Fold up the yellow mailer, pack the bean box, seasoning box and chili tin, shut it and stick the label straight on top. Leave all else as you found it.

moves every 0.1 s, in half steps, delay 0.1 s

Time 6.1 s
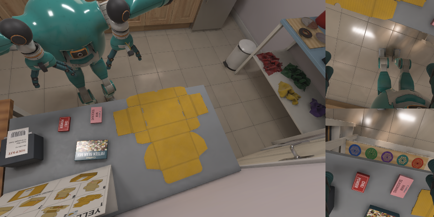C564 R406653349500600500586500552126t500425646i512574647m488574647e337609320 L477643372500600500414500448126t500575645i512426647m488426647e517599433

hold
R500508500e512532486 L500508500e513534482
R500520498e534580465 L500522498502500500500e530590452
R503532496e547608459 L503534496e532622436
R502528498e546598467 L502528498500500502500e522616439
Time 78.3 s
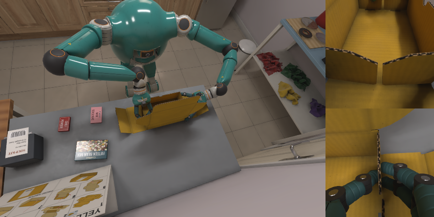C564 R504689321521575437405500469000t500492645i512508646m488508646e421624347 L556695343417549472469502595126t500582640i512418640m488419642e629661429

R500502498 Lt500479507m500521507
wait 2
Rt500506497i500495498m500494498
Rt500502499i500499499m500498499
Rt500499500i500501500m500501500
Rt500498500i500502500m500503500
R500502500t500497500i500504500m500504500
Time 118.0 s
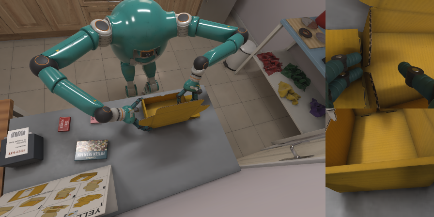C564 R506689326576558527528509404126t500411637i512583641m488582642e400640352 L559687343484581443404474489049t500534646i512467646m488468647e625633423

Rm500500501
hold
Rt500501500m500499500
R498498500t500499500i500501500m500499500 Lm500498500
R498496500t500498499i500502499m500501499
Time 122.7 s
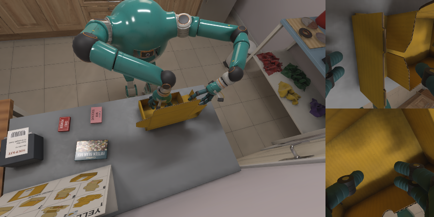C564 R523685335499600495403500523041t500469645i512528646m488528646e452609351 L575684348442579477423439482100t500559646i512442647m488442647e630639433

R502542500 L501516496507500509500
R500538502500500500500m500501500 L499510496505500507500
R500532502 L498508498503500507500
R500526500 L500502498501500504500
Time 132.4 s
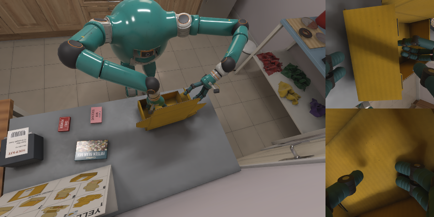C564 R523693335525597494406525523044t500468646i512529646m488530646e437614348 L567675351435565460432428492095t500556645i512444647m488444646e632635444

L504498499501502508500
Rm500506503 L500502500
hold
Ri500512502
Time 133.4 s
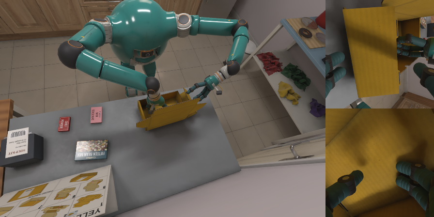C564 R523693335525597494406525523044t500468646i512530647m488530647e437614348 L568675352431561462436423493095t500556645i512444647m488444646e632636444

L501500496502500500500
L501500496t500497500i500504500m500505500
L502504498t500490500i500512500m500513500
L506510501500500502500t500490500m500513500
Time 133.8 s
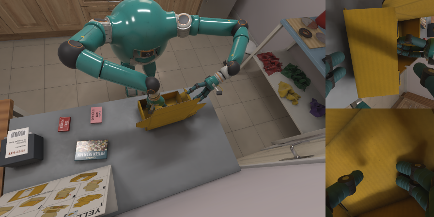C564 R523693335525597494406525523044t500468646i512530647m488530647e437614348 L568675351431562462436423492091t500555645i512446647m488447646e632636444

L512514500499502504500t500491500i500512500m500513500
L514516500501502504500t500495500i500512500m500512500
L514516500501500506500t500496500i500511500m500505500
Rm500506501 L516516500501500506500t500494500i500505500m500505500
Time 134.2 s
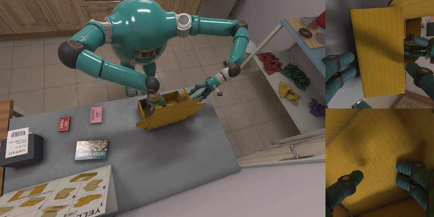C564 R523693335525597494406525523044t500468646i512530647m488530647e437614348 L570678352429560463438422493066t500545646i512461647m488462646e632637445

L514516500501500506500t500492500i500504500m500504500
L512518500501502506500t500497500i500503500
L505518497501502506500t500486498i500514498m500512499
L497518495501500508500t500498500i500501500m500501500
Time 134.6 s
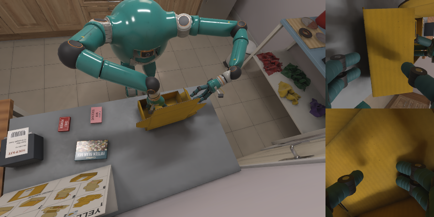C564 R523693335525597494406526523044t500468646i512530647m488530647e437614348 L573681352426556464442419493055t500538645i512467647m488466646e633639445

L495516495501500508500t500486497i500508498m500509498
L493512495t500502501i500494501m500496501
L487508494500502502500
L481504493
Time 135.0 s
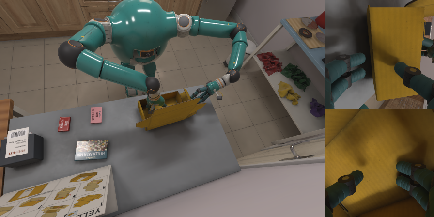C564 R523693335525597493406525523045t500468646i512530647m488530647e438614348 L571684351423552464446416493045t500531645i512469647m488470646e633641443

L477500490498500498500
L475494492495498493500t500502500
L473488494491498491500
L471484491490498486500
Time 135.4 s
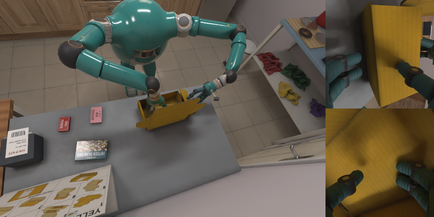C564 R523693335525597493406525523045t500468646i512530647m488530647e438614348 L566683350425554462444418495050t500534646i512467647m488468647e632641442

L467486489491498482500t500501500
L463488488489496480500
L464492486487494478500t500499500
L466496487489494478500t500499500
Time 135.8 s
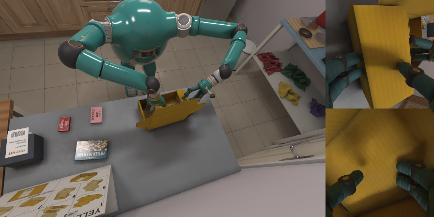C564 R523693335525597493406525523045t500468646i512530647m488530647e438614348 L558680347435562455431428501051t500535646i512466647m488468647e631637439

L472498486491494478500i500501500e488470476
Rm500505501 L478504486494492475500e486468474
L483508489494488473500e484476471
L489512490497486469500i500502499
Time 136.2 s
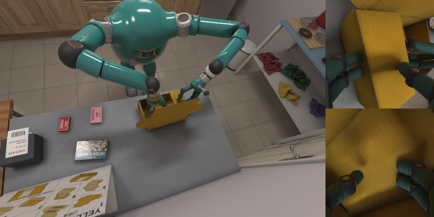C564 R523693335525597493406525523044t500468646i512530646m488530646e438614348 L554681345451570448418442499050t500534646i512466647m488467647e628631433

L493514493497484467500
L495520495499482467500m500500499
L496524497499482467500
L498526500501482468500
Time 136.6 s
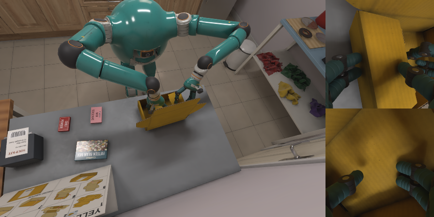C564 R523693335525597493406525523044t500468646i512530646m488530646e438614348 L553685344476578442407464489049t500534645i512468646m488467646e624628424

Ri500511502 L500518502501488480500i500499500
Lm500500501
Li500499501
hold
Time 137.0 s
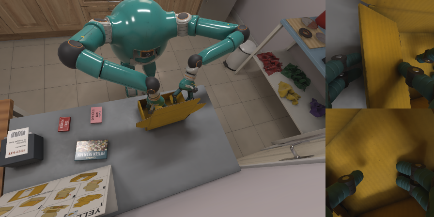C564 R523693335525597493406525523044t500468646i512530646m488530646e438614348 L553687344486580441405472484051t500535646i512467646m488467647e621627420

Li500504501m500504500
L499502504501498496500i500505500m500505500
L498502510499496492500i500505500m500506500
L498506510502494490500t500499500i500506500m500506500
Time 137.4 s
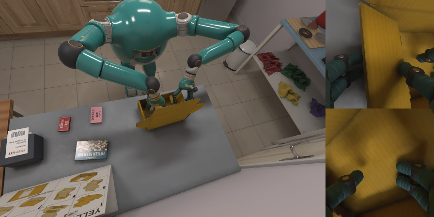C564 R523693335525597493406525523044t500468646i512530646m488530646e438614348 L553687346491580441405476482047t500536646i512471647m488472647e621627419

L499510506504494488500t500499500i500506500m500506500
L497516504506494489500t500499500i500506500m500506500
L497520504506494489500t500493499i500504499m500504499
L498518500504492488500i500503499
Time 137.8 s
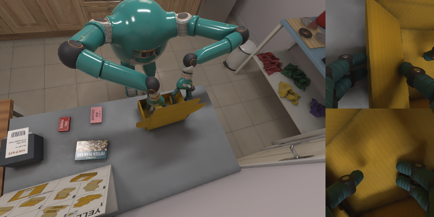C564 R523693335525597493406525523044t500468646i512530646m488530646e438614348 L553689347500582443404484476040t500534645i512477647m488477647e618626414

Rm500505502 L500516500504492488500t500492499i500504499m500504499
L502514500504492488500t500494499
L502512500504492488500t500495499i500503499m500504499
L500512498504494488500t500494499i500504499m500504499e477492476
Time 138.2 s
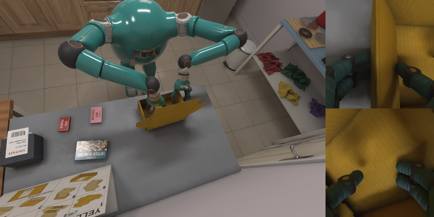C564 R523693335525597493406525523044t500468646i512530646m488530647e438614348 L553692347511583446405493470031t500528644i512480646m488481646e614626408

L500510498504494490500t500494499i500504499m500504499
Lt500494499i500504499m500504499
Lt500493499i500504499m500505499
R500502498 L500502498500500500500t500493499i500505499m500506499
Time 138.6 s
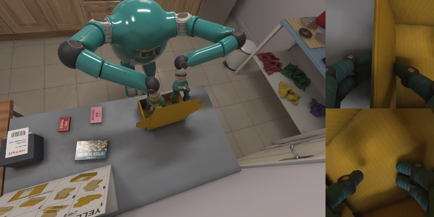C564 R523693335525597494406526523044t500468646i512530646m488530647e438614348 L553692347514583447405496468026t500526644i512483645m488483645e611625406

Lt500492499i500505499m500506499
Lt500491498i500506499m500508498
R498506500i500507501m500502500 Lt500490497i500508498m500509497
Ri500506501 Lt500489497i500509498m500510497
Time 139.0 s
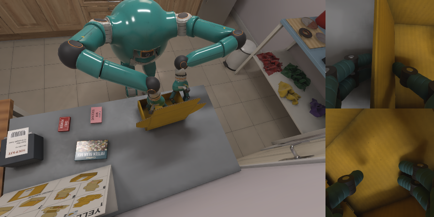C564 R523693335525597494406526523048t500468646i512534648m488533648e438614348 L553692347514583447405496468024t500525644i512484646m488483646e611625406

Ri500505500m500501499 Lt500488497i500509497m500511497
Ri500504500m500500499
Ri500503500m500499499 L500502498t500487496i500510497m500511496
Rm500497500 L502506498502500498500t500486496m500512496
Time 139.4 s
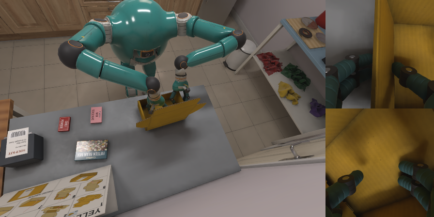C564 R523693335525597494406526523047t500468646i512533647m488533647e438614348 L553692347514583447405496468022t500524645i512484646m488484646e611625406

Ri500502501m500497500 L504508499t500485495i500512496m500513495
Ri500501501 L504510499503496496500t500484495i500512496m500513496
L504512499503494494500t500483494i500512496m500513496
Ri500501501 L502512498503496494500t500482493i500511496m500513496
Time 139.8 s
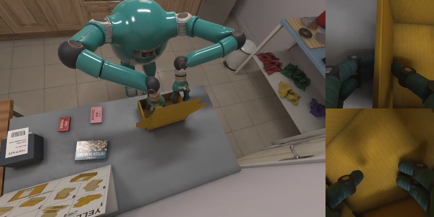C564 R523693335525597494406526523046t500468646i512533647m488530647e438614348 L554693347518584448406499466018t500522644i512487645m488487645e610625405

Ri500500501 L502512498503498496500
Ri500500501 L502510498t500482493i500512496m500513495
Ri500499500
Lt500481493i500513496m500514495
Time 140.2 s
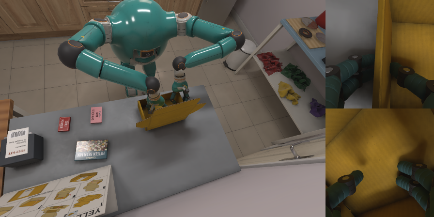C564 R523693335524597494406525523045t500468646i512532647m488530647e438614348 L554693347520584449406501466014t500520644i512489644m488489644e609625404

Lt500480492i500513495m500514495
Ri500499500
Lt500479491i500514495m500515494
Ri500499500
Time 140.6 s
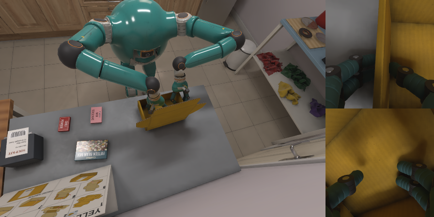C564 R523693335525597494406525524045t500468646i512531647m488530647e438614348 L554694347520584449406502466012t500519644i512490644m488489644e609625404

Ri500498500 Lt500478490i500515494m500516493
hold
hold
hold
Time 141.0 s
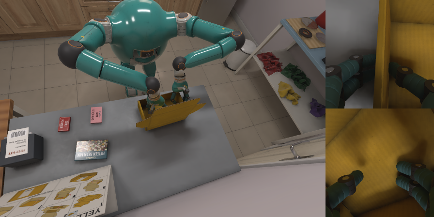C564 R523693335525597494406525523044t500468646i512530647m488530647e438614348 L555694347520584449406502466011t500518644i512490644m488490644e609625404

R502490498 L500506498
R504474499498500498500 L500504498t500481491i500512495m500513495
R510450502497500491500 Lt500484493i500510496m500511496
R517430505497500483500 Lt500485494i500509497m500510497
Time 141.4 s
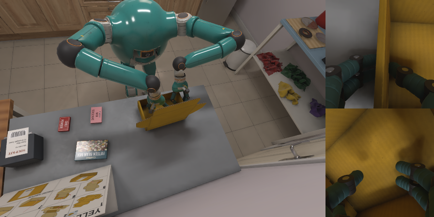C564 R524687335527596493407528523044t500468646i512530647m488530647e436612349 L555694347520584449406502466011t500519644i512490644m488490644e609625404

R532422505492500472500 L500504500500498500500t500486494i500508497m500509497
R546426505489502464500e474480514 Lt500487495i500508498
R560436507488502458500e482484511 Li500507498
R572448507489502454500e493494505 Lt500488495m500508498
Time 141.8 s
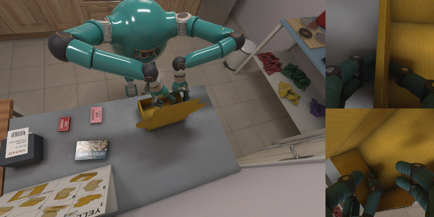C564 R536669337555582485420557521044t500468646i512530647m488530647e431608352 L555694347521584449406502465012t500519644i512490645m488490644e609624404

R580464506490500458500e514498500 L500504498
R584480507489500464500
R582498505492502474500 Li500507498m500508497
R574512503497500483500
